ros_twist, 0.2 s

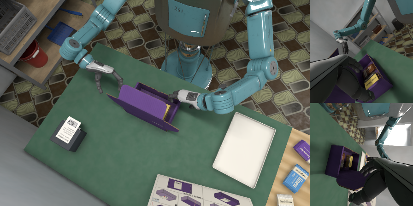R 604 -171 1059, 61 38 -70, -55 84 -1, 68, tips 15 5 125, 21 88 125, 4 88 125. L 526 136 1016, 7 -18 -98, -1 98 -18, 71, tips 15 -4 125, 21 -90 125, 4 -90 125. Base. Camera 790 201 1847, -25 -20 -95, -41 91 -8

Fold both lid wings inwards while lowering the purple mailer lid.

right_twist: {linear: {x: 0.002, y: -0.001, z: 0.000}, angular: {x: 0.00, y: -0.01, z: 0.02}}
right_gripper: {position: 0.068}
right_thumb: {thumb_x: 0.000, thumb_y: 0.000, thumb_z: 0.000}
right_index: {index_x: 0.000, index_y: 0.000, index_z: 0.000}
right_middle: {middle_x: 0.000, middle_y: 0.000, middle_z: 0.000}
left_twist: {linear: {x: 0.025, y: 0.109, z: 0.043}, angular: {x: -0.11, y: -0.22, z: -0.26}}
left_gripper: {position: 0.071}
left_thumb: {thumb_x: 0.000, thumb_y: 0.000, thumb_z: 0.000}
left_index: {index_x: 0.000, index_y: 0.000, index_z: 0.000}
left_middle: {middle_x: 0.000, middle_y: 0.000, middle_z: 0.000}
cmd_vel: {linear: {x: 0.000, y: 0.000}, angular: {z: 0.00}}
